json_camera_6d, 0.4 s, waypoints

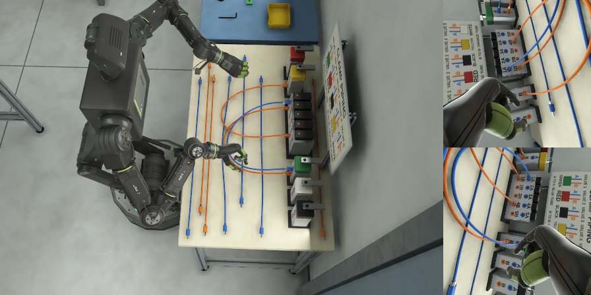R 79 70 1577, 59 72 35, 67 -69 28, 14, tips 15 26 124, 15 67 126, 6 44 74, -10 41 66, -21 39 59. L 98 -343 1770, 62 -14 77, -59 -73 34, 13, tips 15 -27 124, 15 -67 125, 7 -43 74, -10 -40 66, -21 -39 60. Base. Camera 1607, -1 -42 -91
{"right": {"position": [0.079, 0.070, 1.577], "rotation": [-0.448, -0.069, 0.891, 0.670, -0.686, 0.284], "gripper": 0.014, "thumb": [0.015, 0.026, 0.124], "index": [0.015, 0.067, 0.126], "middle": [0.006, 0.044, 0.074], "ring": [-0.010, 0.041, 0.066], "little": [-0.021, 0.039, 0.059]}, "left": {"position": [0.098, -0.343, 1.770], "rotation": [-0.516, 0.665, 0.540, -0.589, -0.733, 0.340], "gripper": 0.013, "thumb": [0.015, -0.027, 0.124], "index": [0.015, -0.067, 0.125], "middle": [0.007, -0.043, 0.074], "ring": [-0.010, -0.040, 0.066], "little": [-0.021, -0.039, 0.060]}, "base": [0.000, 0.000, 0.000]}

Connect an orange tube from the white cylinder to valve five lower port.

{"right": {"position": [-0.007, 0.188, 1.540], "rotation": [-0.214, -0.197, 0.957, 0.922, -0.364, 0.131], "gripper": 0.014, "thumb": [0.015, 0.026, 0.124], "index": [0.015, 0.066, 0.126], "middle": [0.006, 0.044, 0.074], "ring": [-0.010, 0.041, 0.065], "little": [-0.021, 0.039, 0.059]}, "left": {"position": [0.016, -0.352, 1.790], "rotation": [-0.281, 0.831, 0.480, -0.883, -0.420, 0.210], "gripper": 0.014, "thumb": [0.015, -0.027, 0.124], "index": [0.015, -0.067, 0.125], "middle": [0.007, -0.043, 0.074], "ring": [-0.010, -0.041, 0.065], "little": [-0.022, -0.039, 0.059]}, "base": [0.000, 0.000, 0.000]}
